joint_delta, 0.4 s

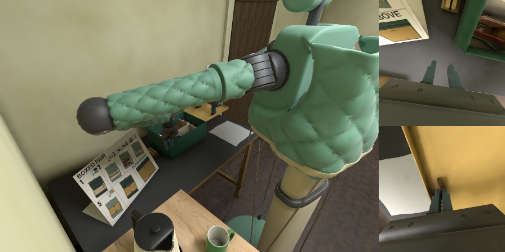R joints 85 31 -123 96 80 -56 -35, 733 -117 920, 0 0 -100, 96 27 0, 4. L joints 56 80 -95 129 59 -65 72, 460 417 963, 0 0 -100, 26 -97 0, 28. Torso joints 929. Base. Camera -415 814 1707, 72 -44 -53, -51 -86 1

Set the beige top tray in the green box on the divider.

R509509502520496494509496 L492509498513489503508500
